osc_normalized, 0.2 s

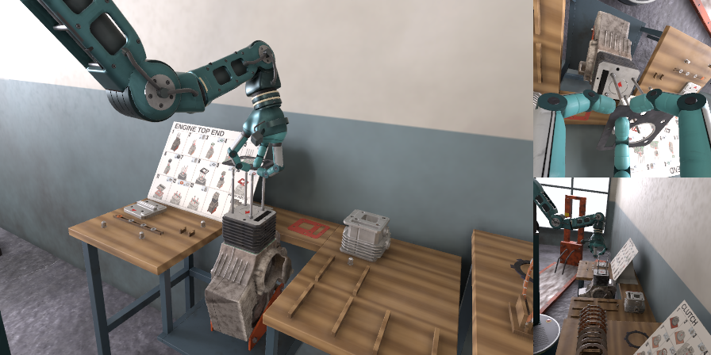R 356 389 249, -22 18 -96, -78 56 28, 21, tips 0 -18 135, 17 10 136, -17 10 136. Base. Camera 437 -351 485, -7 95 -32, 100 8 4

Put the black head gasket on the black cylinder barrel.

[0.025, -0.019, -0.004, 0.006, 0.011, 0.006, 0.91, 0.000, 0.000, 0.000, 0.000, 0.000, 0.000, 0.000, 0.000, 0.000, 0.000, 0.000, 0.000]
